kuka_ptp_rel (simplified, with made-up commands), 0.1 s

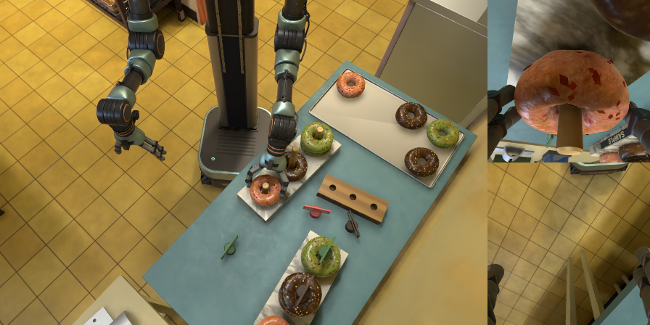R joints 16 -1 92 -1 -108 -90, 499 -229 184, 0 0 -100, 0 100 0, 126, tips 0 -75 146, 12 74 147, -12 74 147. L joints 2 -2 84 8 -56 -110, 543 187 80, 51 -15 -85, 29 96 0, 99, tips 0 59 146, 12 -58 147, -12 -55 147. Torso joints 901. Base. Camera 988 191 1190, -43 -7 -90, -10 99 -3

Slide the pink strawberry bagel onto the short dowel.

L: PTP_REL {A1 0.22, A2 0.08, A3 -0.85, A4 0.16, A5 0.63, A6 -0.12}
L: GRIP(83.5)
